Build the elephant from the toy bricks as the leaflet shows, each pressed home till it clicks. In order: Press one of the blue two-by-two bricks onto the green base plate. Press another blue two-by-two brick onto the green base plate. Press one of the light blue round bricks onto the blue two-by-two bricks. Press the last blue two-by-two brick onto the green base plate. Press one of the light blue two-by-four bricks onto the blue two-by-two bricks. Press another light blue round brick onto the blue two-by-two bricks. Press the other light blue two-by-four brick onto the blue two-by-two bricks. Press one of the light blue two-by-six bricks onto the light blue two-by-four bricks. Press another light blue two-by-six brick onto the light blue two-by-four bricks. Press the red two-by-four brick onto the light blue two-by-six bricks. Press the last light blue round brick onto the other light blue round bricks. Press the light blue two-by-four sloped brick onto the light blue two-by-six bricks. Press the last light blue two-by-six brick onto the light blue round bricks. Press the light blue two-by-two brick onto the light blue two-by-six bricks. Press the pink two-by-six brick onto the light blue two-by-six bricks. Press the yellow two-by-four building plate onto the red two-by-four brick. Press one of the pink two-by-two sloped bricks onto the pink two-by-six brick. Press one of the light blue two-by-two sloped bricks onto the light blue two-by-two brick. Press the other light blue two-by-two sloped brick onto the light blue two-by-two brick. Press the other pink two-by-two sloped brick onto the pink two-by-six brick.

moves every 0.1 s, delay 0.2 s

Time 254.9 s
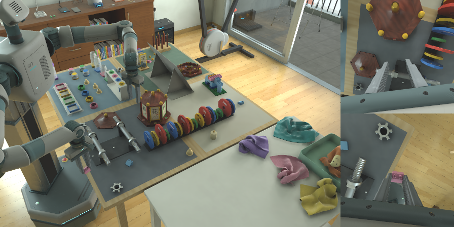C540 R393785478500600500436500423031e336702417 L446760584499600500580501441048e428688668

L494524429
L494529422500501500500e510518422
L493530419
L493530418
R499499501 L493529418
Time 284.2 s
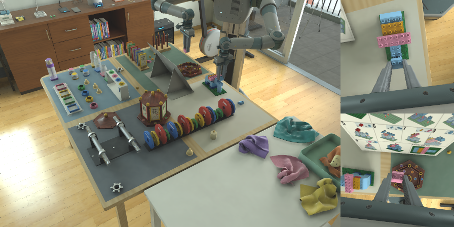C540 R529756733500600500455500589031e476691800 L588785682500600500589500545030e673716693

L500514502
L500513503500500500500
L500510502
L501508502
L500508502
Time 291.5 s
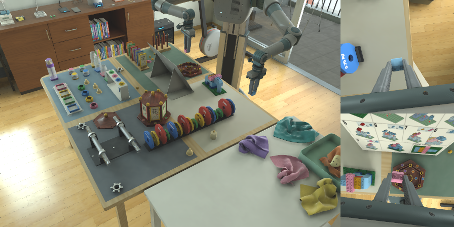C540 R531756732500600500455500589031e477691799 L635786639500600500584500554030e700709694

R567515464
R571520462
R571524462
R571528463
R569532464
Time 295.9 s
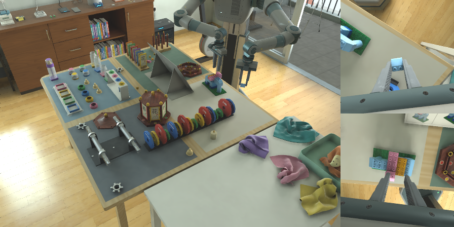C540 R581777705500600499452501588041e516704761 L620778653500600500592500460030e696706693

R427504553501491500500 L473493529500550500500
R427505553501491500500 L473493528500549500500
R427506553501491500500 L473494528500549500500
R427508553501491500500e451496570 L473494528500550500500e476496496
R427509553501491500500e456495572 L473496528500550500500e476495497
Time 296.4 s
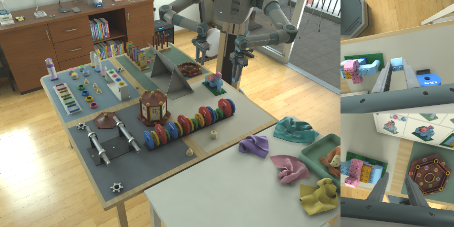C540 R551778725500600499441501581048e489703784 L609775665500600500544500410030e690704691

R428510553500491500500e461495575 L473497528500550500500
R428509552500491500500e467496576 L473498528500550500500
R428508552500491500500e472494577 L473499528500550500500
R428507552501491500500e477491576 L473500528500550500500
R428506552500491500500 L474502528500549500500
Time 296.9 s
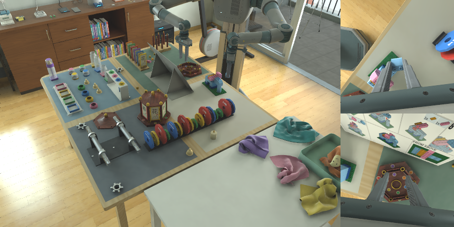C540 R518782748500600499431501572048e468701821 L596773677500600500468500405030e680702690

R428505552500491501500 L476506526500547500500
R428505552500492501500 L478510524500543501500
R428505552500491501500 L484515517500531501500
R429506551500491500500 L491517511500519501500
R430510550500491500500e502490552 L497513505
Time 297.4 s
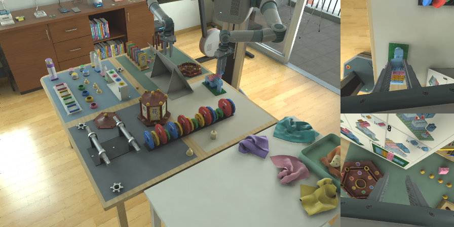C540 R491784767501600499423501563048e463698846 L587775686500600500419500441030e672702690

R433516548500492501500 L500507502
R440528543500493501500
R450538537500494501500
R464539527501495501500
R477531517
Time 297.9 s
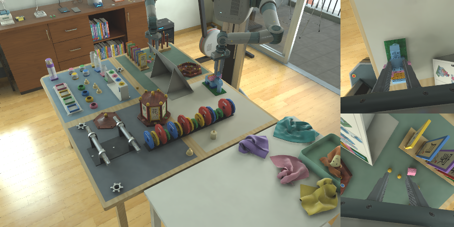C540 R463790787501600499416501554048e464695868 L584780689500600500411500455030e669705691

R489518508
hold
hold
hold
hold
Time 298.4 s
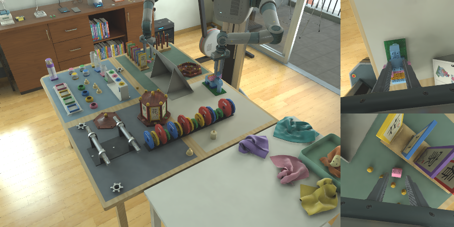C540 R453802794501600500413500550048e465697871 L584780689500600500411500455030e669705691

hold
hold
R502498500 L502499500
R503498499 L503499500
hold
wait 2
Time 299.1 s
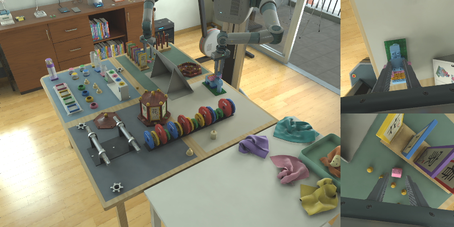C540 R453802794500600500414500550048e464697871 L584780689500600500411500455030e669705691

hold
R502512500 L501506501500501499500
R502524500 L501511501
R502531501 L502515502
R502527500 L502513502
R502517500 L502510502
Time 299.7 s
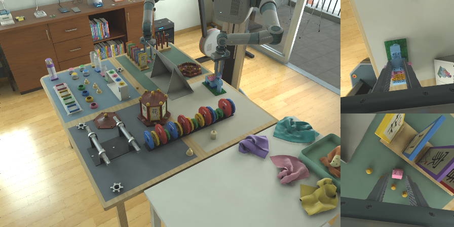C540 R453808794500600500414500550048e464700868 L584783689501600500410501456030e669707691

R502506500499500501460 L502507501
R501500501499500500460 L502507501
R501498501499500500467 L501509500
L501511501
L501513501
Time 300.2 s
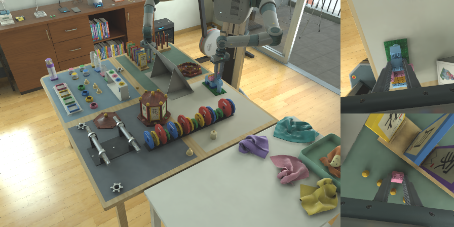C540 R454812794500600500414500550031e465702867 L584786689501600500410501456030e669709691

L501507501
R501497499 L501501501e499498500
R501492499
R501485500 L501500501
R501474501
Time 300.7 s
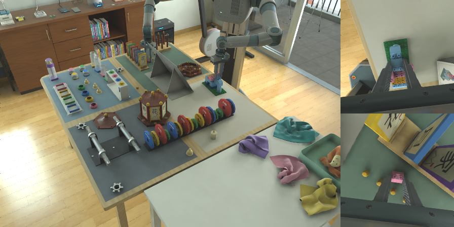C540 R454812794500600499414501550031e465702867 L584787689501600500410501456030e669709691

R501467501 L502500501
R501467501
R501474500
R501484501
R502492500
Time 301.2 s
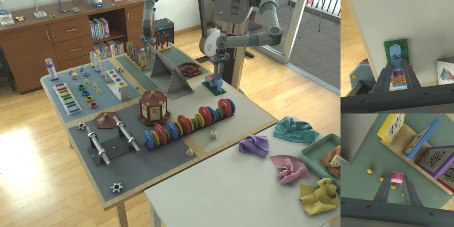C540 R453802794500600499414501550031e465698871 L584787689501600500410501456030e669708691

hold
hold
hold
hold
R509495497500496501500 L501500501500500501510
R519490493501491501500 L501499500
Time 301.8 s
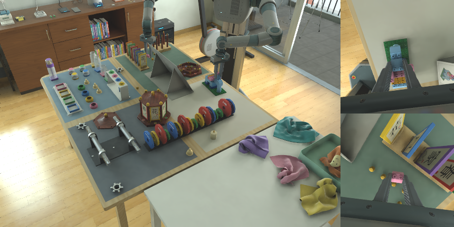C540 R453799794500600499414501550031e465697872 L584787689501600500410501456030e669708691

R537482484501483501500
R553475477501475500500e496495481 L501496500
R566469470500468500500 L501490500
R571466466500464500500 L503481501
R574469462500462500500 L513470503
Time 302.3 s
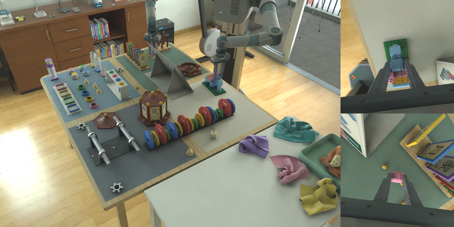C540 R468793787499600500404499527031e464696867 L584786689500600500410500456040e669708691

R575474460500461499500 L527462505
R576481456500460499500 L548465509
R576487454500459499500e504504425 L565472512e561483501
R576490451500459500500 L577481515e572484505
R574490449500459500500 L582488516
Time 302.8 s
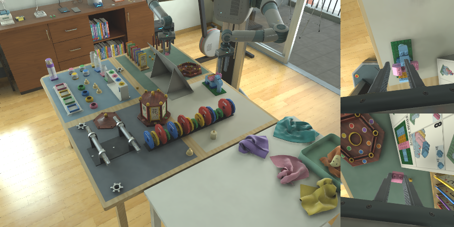C540 R495783772499600500402499478031e463696852 L594775691500600499410499456040e677703690

R572488447500459500500 L584494517
R570487445500458500500 L584499517
R568487443500458500500e533497414 L580504516
R566488441500458500500e539494416 L574508515
R564489439500459499500 L558509512
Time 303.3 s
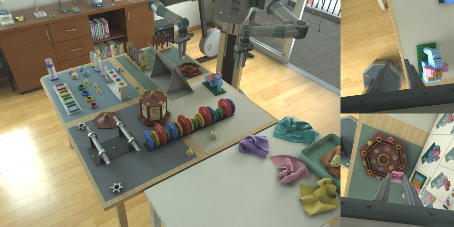C540 R524779750499600500431500427031e469697818 L626771697499600499410499456040e709698695

R562490437499459499500 L540507509
R560491435499459499500 L522505506
R558493433499459500500 L509502503
R556495432499459500500
R554496431499459500500
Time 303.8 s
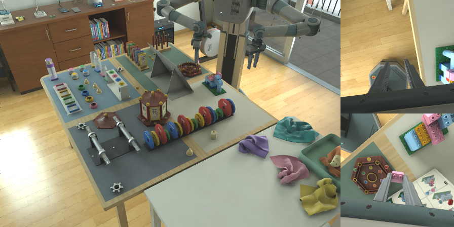C540 R553775722500600501489501401031e492695779 L646774701500600500410500456040e731698705

R549500434498462499500
R543505440498466499500
R529512458498476500500
R516516476498486500500
R505514490
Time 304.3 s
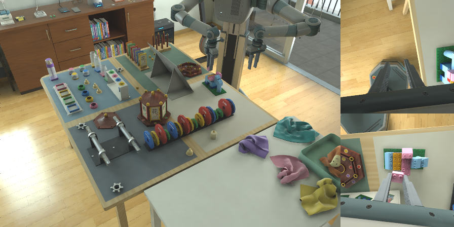C540 R571775697500600501536501407031e513696762 L646774700500600500410500456040e731697705

R500508497499498500500
R499502500
hold
hold
hold
